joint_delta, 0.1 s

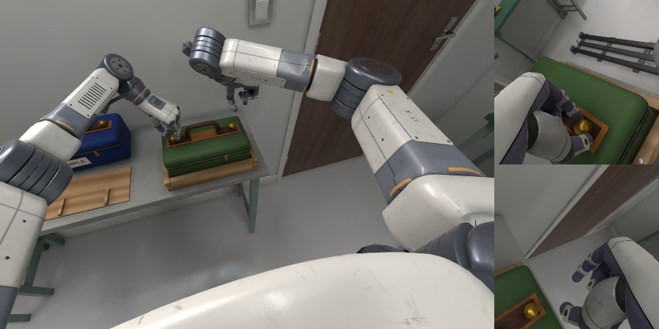R joints 84 24 -81 85 -131 112 -69, 628 -160 234, 0 0 -100, 51 -86 0, 17, tips 15 24 124, 15 69 125, 6 43 74, -10 40 66, -21 39 60. L joints 76 11 -67 39 103 -94 -94, 630 71 159, -1 -1 -100, 50 86 -1, 8, tips 16 -30 125, 16 -62 126, 7 -45 63, -10 -42 56, -22 -42 51. Torso joints 730. Base. Camera 121 -23 632, 56 -18 -81, -30 -95 0

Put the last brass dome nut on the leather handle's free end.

R513464447458536483564501t500499500i500500500m500500500r500500500l501500499 L502500499502498498501502t500502500i499496500m500500500r500500500l500500500 T498 B500500500
